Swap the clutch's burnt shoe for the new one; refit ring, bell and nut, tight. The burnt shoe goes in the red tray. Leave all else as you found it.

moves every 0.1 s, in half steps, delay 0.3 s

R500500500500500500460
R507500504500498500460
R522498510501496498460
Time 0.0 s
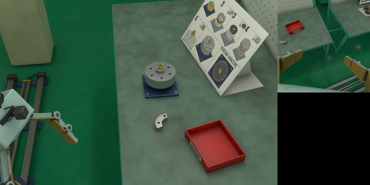C543 R440697384552585487465507407176e373511413

R545494521503490495460
R567490536502484492460
R585486549503480490460
R593486560504478489460
R593484567506476490460
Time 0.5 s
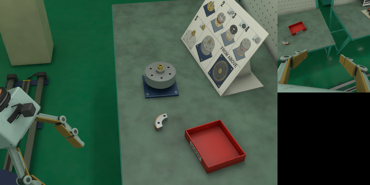C543 R446696387554584491469509405136e374511414

R589484574506474490460
R586484579508472491460
R581488583509472492465
R576490589509472492500
R571488594509470492500
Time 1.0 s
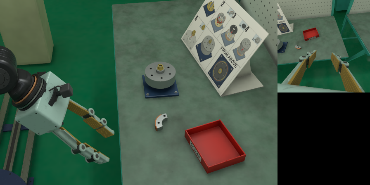C543 R472692407560580507492514401056e385514422

R564488597510470494500
R560492601509470496500
R554494607508470498500
R547494607507468500500
R539496610508468502500
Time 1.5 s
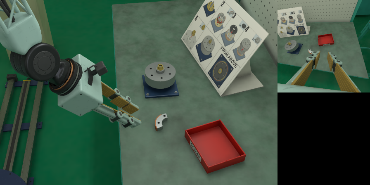C543 R490689432558577526517520404036e394518429

R535502612507468504500
R529504615506466506500
R521506616503466506500
R514510616500464507500
R511514617499464511500
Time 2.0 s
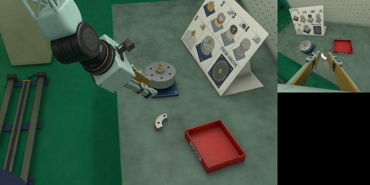C543 R500689461545578544542524413036e403522440

R506518614494462515500
R500524613488460516500
R499530610482460515500
R502534605475462516500
R508536595468464512500
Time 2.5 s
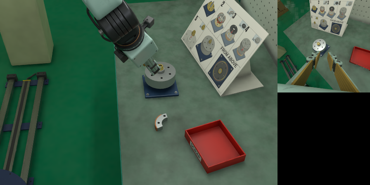C543 R502693488522584550564526428036e412527452

R521538581461466508500
R529536570459468504500
R539536564457474499500
R546538556458480492500
R539534541469486489500
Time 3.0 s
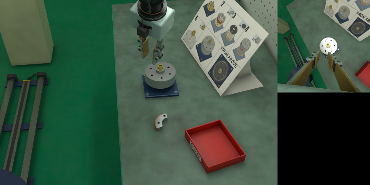C543 R505703515496597524584516449036e424539483

R526528527483492490500
R514522512491496492500
R502516504
R500510500
hold
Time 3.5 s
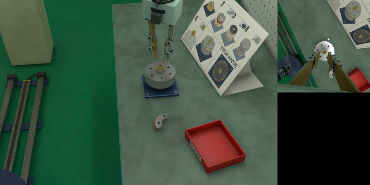C543 R514711524498600501590502457036e429548499

hold
R500500500
hold
hold
R500518500
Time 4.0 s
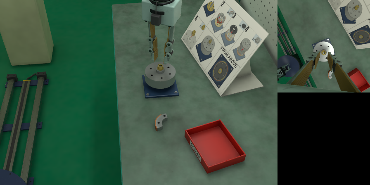C543 R514712524500600500590500457036e429549501

R497534501
R500540500500502500500
R500530500
R500520500
R500514500
R500504500
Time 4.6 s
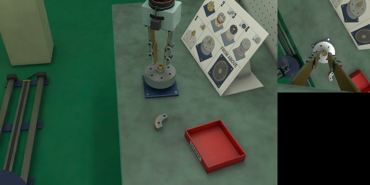C543 R514719524500600500590500457036e432553502

hold
hold
R500500500500500500464
hold
hold
hold
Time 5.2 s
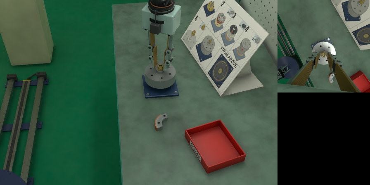C543 R514721524500600500590500457036e432554502

hold
hold
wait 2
R499500502500478500500
R499500502500452500500
R499500502500434500500
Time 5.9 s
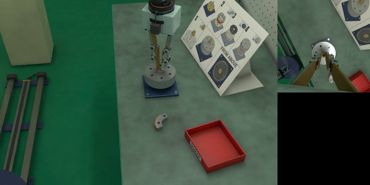C543 R514721524500600500590500457018e432554502

R500500500500422500500
R500500500500418500500
R499500502500416500500
R499500502500418500500
R499500502500418500500
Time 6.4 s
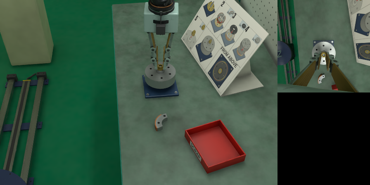C543 R514721524500600500600500500018e432554502

R499500502500418500500
R499500502500416500500
R499500502500416500500
R500500500500418500500
R500500500500418500500
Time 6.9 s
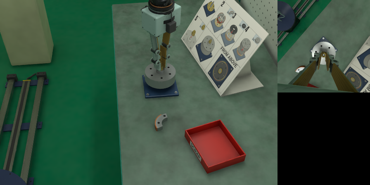C543 R514721524500600500566500575018e432554502

R500498500500418500500
R499498502500418500500
R499498502500416500500
R500498500500418500500
R500498500500418500500
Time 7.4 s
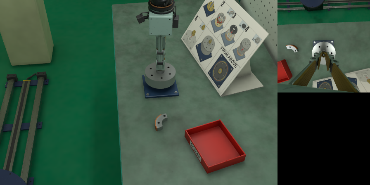C543 R514721524500600500502500600018e432554502

R500498500500418500500
R500498500500418500500
R500498500500416500500
R500498500500416500500
R500498500500418500500
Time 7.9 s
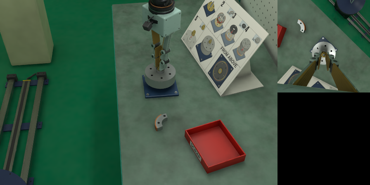C543 R514721524500600500426500568018e432554502

R500498500500418500500
R500498500500418500500
R500498500500418500500
R500498500500418500500
R500498500501416498500
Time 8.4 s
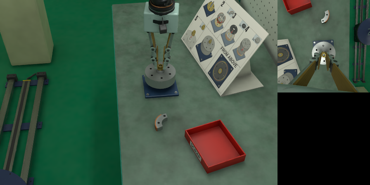C543 R514721524500600500400500496018e433554502

R500498500501418498500
R500500500500418500500
R500500500498418499500
R500500500500416500500
R500498500500418500500
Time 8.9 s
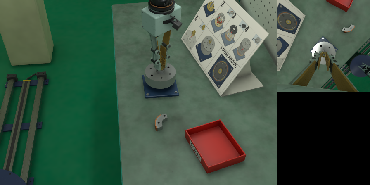C543 R514721524500600501425500433018e432554501

R500498500500428500500
R500498500500440500500
R500498500500462500500
hold
hold
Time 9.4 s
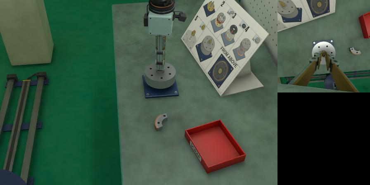C543 R514721524500600500490500400018e432554502

hold
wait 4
R500498500500500500513
hold
hold
hold
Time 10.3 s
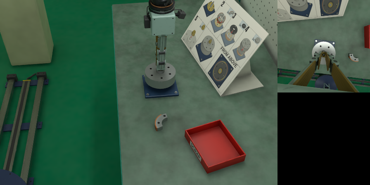C543 R514721524500600500507500400018e432554502

R500500500
hold
R500500500500508500500
R500500500500528500500
R500500500500552500500
R500500500500570500500
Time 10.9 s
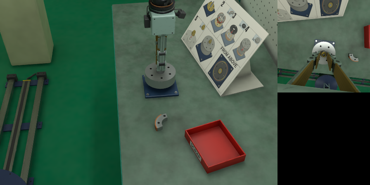C543 R514721524500600500506500400031e432554502

R500500500500578500500
R500500500500582500500
R500500500500582500500
R500500500500582500500
R500500500500582500500
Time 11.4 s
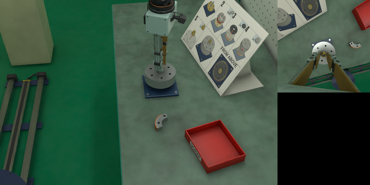C543 R514721524500600500459500409031e432554502

R500500500500584500500
R500500500500584500500
R499500502500582500500
R499500502500582500500
R500500500500582500500
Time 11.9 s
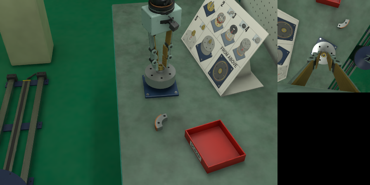C543 R514721524500600500404500471031e432553501

R500500500500582500500
R500500500500582500500
R500500500500584500500
R500500500500584500500
R500500500502584501500
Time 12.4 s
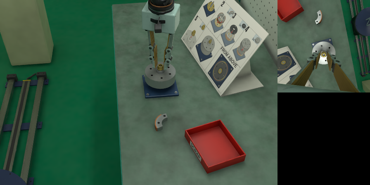C543 R514721525501600500411500546031e432553502

R500500500502582501500
R501500498500582500500
R500500500500582500500
R500500500500582500500
R500500500500582500500
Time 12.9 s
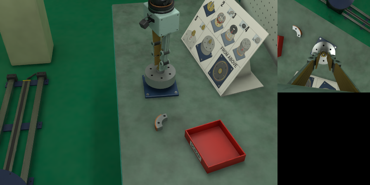C543 R514721524500600500469500595031e432553502

R499500502500582500500
R500500500502584501500
R500500500502584501500
R500500500500582500500
R500500500500582500500
